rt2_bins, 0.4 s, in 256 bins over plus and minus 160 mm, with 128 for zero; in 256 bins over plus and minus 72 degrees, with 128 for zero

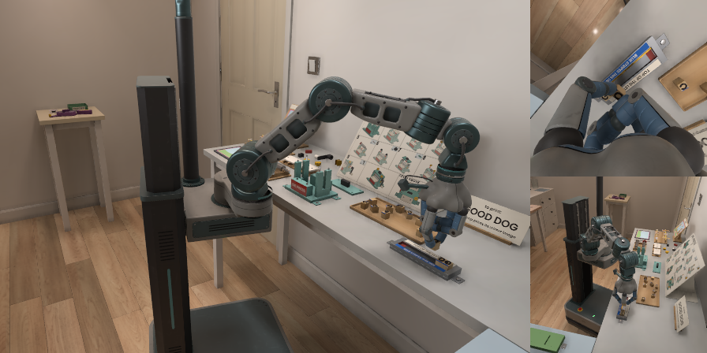R 462 -421 73, 0 0 -100, 95 30 0, 18, tips 0 -18 157, -23 0 94, 0 18 158, 16 0 122. Base. Camera -178 -1048 528, 28 89 -36, 96 -29 2

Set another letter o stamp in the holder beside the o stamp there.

0 128 125 119 128 128 125 251 128 128 128 128 128 128 128 128 128 128 128 128 128 128 128
